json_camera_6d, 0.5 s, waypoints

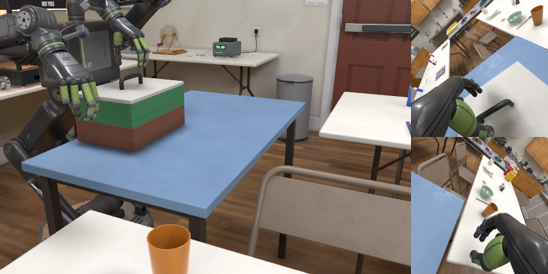R -275 -53 843, 2 94 34, 79 19 -59, 25, tips 15 27 124, 24 66 125, 7 67 125, -10 41 66, -21 39 59. L -239 -238 1193, 1 94 34, -90 -13 41, 70, tips 15 -4 125, 24 -89 126, 6 -89 126, -10 -40 63, -22 -40 56. Base. Camera 417, -1 -94 -34
{"right": {"position": [-0.275, -0.053, 0.843], "rotation": [0.616, -0.278, 0.737, 0.787, 0.191, -0.586], "gripper": 0.025, "thumb": [0.015, 0.027, 0.124], "index": [0.024, 0.066, 0.125], "middle": [0.007, 0.067, 0.125], "ring": [-0.010, 0.041, 0.066], "little": [-0.021, 0.039, 0.059]}, "left": {"position": [-0.239, -0.238, 1.193], "rotation": [-0.426, 0.309, -0.850, -0.905, -0.132, 0.405], "gripper": 0.070, "thumb": [0.015, -0.004, 0.125], "index": [0.024, -0.089, 0.126], "middle": [0.006, -0.089, 0.126], "ring": [-0.010, -0.040, 0.063], "little": [-0.022, -0.040, 0.056]}, "base": [0.000, 0.000, 0.000]}

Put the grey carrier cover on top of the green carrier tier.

{"right": {"position": [-0.276, -0.053, 0.843], "rotation": [0.616, -0.278, 0.737, 0.787, 0.191, -0.586], "gripper": 0.025, "thumb": [0.015, 0.027, 0.124], "index": [0.024, 0.066, 0.125], "middle": [0.007, 0.067, 0.125], "ring": [-0.010, 0.040, 0.066], "little": [-0.021, 0.039, 0.059]}, "left": {"position": [-0.239, -0.268, 1.181], "rotation": [-0.426, 0.310, -0.850, -0.905, -0.132, 0.405], "gripper": 0.071, "thumb": [0.015, -0.003, 0.124], "index": [0.024, -0.090, 0.126], "middle": [0.006, -0.089, 0.125], "ring": [-0.010, -0.040, 0.066], "little": [-0.021, -0.039, 0.059]}, "base": [0.000, 0.000, 0.000]}
